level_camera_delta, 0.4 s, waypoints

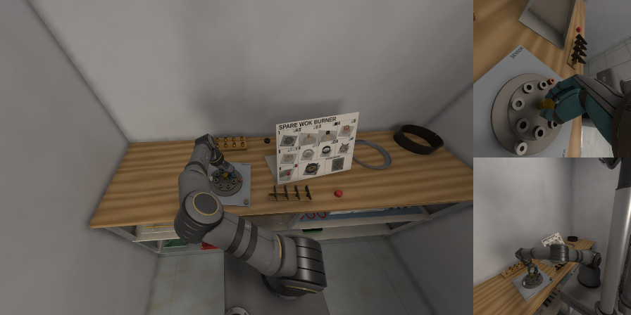R -53 629 424, -20 98 6, 94 21 -25, 18, tips 13 24 104, 20 54 105, 5 54 105. Base. Camera 693, 0 76 65, 100 0 0

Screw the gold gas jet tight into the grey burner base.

R501500500498586500486t503520493i499490497m500492497 B500501500
